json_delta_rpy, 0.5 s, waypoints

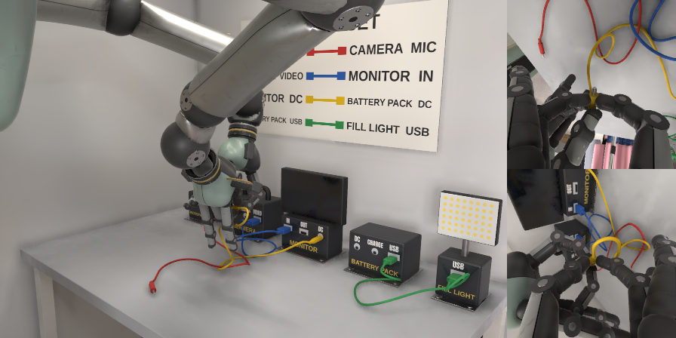R 519 203 144, 64 45 -62, -54 -31 -78, 6, tips 0 -11 144, 23 81 144, 0 13 145, -23 83 144. L 523 222 129, -31 -24 -92, 95 -17 -27, 4, tips 0 13 128, 23 -84 143, 0 -8 130, -23 -89 140. Base. Camera 65 -567 395, 53 82 -20, 84 -54 0

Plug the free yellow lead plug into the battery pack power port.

{"right": {"position": {"x": -0.1, "y": -0.1, "z": -0.1}, "grip": 0.00, "thumb": {"thumb_x": 0.0, "thumb_y": 10.0, "thumb_z": -4.4}, "index": {"index_x": 0.0, "index_y": -0.4, "index_z": 0.2}, "middle": {"middle_x": 0.0, "middle_y": -14.3, "middle_z": -6.3}, "ring": {"ring_x": 0.0, "ring_y": 4.8, "ring_z": -3.5}}, "left": {"position": {"x": 0.2, "y": 0.0, "z": 0.3}, "grip": 0.05, "thumb": {"thumb_x": 0.0, "thumb_y": 1.1, "thumb_z": 0.0}, "index": {"index_x": 0.0, "index_y": 0.8, "index_z": -0.1}, "middle": {"middle_x": 0.0, "middle_y": -1.1, "middle_z": 0.1}, "ring": {"ring_x": 0.0, "ring_y": -0.2, "ring_z": 0.0}}, "base": {"forward": 0.0, "left": 0.1, "turn_left": 0.0}}
